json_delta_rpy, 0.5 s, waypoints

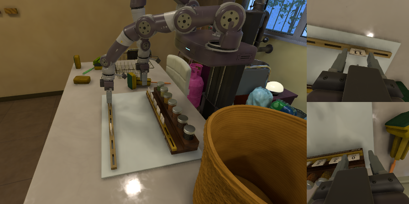R 323 -139 122, 0 1 -100, 0 -100 -1, 59. L 541 -65 66, 8 1 -100, 1 -100 -1, 59. Base. Camera 512 809 582, -22 -81 -54, -97 24 3

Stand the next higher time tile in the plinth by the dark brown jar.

{"right": {"position": {"x": 0.1, "y": 0.7, "z": -0.5}, "rotation": {"roll": -0.4, "pitch": -0.3, "yaw": 0.1}}, "left": {"position": {"x": 1.1, "y": 0.0, "z": -22.5}, "rotation": {"roll": -0.1, "pitch": -0.2, "yaw": -0.6}}, "base": {"forward": 0.2, "left": -0.1, "turn_left": 0.0}}
